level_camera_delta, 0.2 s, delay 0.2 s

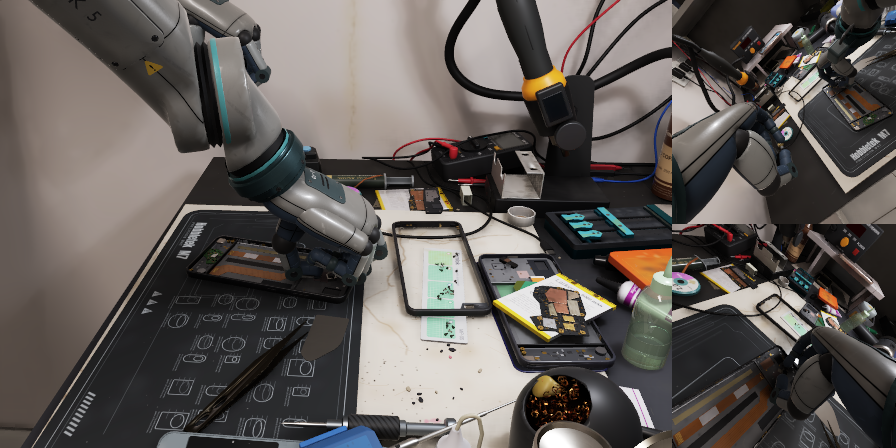R -9 320 483, -8 99 10, 99 7 12, 0, tips 17 33 104, 18 62 104, 7 34 78, -9 29 70, -18 30 60. L -124 199 668, 1 100 0, -99 1 16, 0, tips 17 -34 104, 19 -61 104, 7 -36 87, -9 -31 78, -18 -32 70. Camera 330, 0 47 88, 100 1 0

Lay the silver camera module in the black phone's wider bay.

R499475497499500500500t500500500i500500500m499502505r500502507l501502509 Lt500500500i499501500m500500500r500500500l501500500
